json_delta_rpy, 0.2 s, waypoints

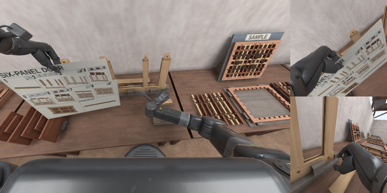R 506 -115 98, 69 -6 -72, 42 -78 47, 15, tips 15 26 125, 15 67 126, 7 44 74, -10 40 66, -21 39 60. L 394 371 411, 0 0 -100, -100 -2 0, 0, tips 15 -40 124, 19 -54 125, 6 -51 125, -13 -48 121, -28 -51 109. Base. Head 0 55. Camera 63 1 677, 57 0 -82, 0 -100 0

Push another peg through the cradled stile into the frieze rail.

{"right": {"position": {"x": -7.7, "y": 4.6, "z": -4.2}, "rotation": {"roll": -7.5, "pitch": 1.0, "yaw": 6.9}, "thumb": {"thumb_x": 0.2, "thumb_y": -0.1, "thumb_z": 0.0}, "index": {"index_x": -0.9, "index_y": 0.7, "index_z": 0.0}, "middle": {"middle_x": 0.0, "middle_y": 0.0, "middle_z": -0.1}, "ring": {"ring_x": 0.0, "ring_y": -0.2, "ring_z": -0.8}, "little": {"little_x": 0.2, "little_y": 0.0, "little_z": 0.1}}, "left": {"position": {"x": 0.0, "y": 0.1, "z": 0.7}, "rotation": {"roll": 0.1, "pitch": -0.1, "yaw": 0.1}, "thumb": {"thumb_x": -3.3, "thumb_y": -24.2, "thumb_z": -11.0}, "index": {"index_x": 0.1, "index_y": 14.1, "index_z": -6.2}, "middle": {"middle_x": -0.6, "middle_y": 10.0, "middle_z": -5.8}, "ring": {"ring_x": 1.4, "ring_y": 4.7, "ring_z": -2.3}, "little": {"little_x": 0.6, "little_y": 0.8, "little_z": -0.1}}, "base": {"forward": 0.0, "left": 0.1, "turn_left": 0.0}}
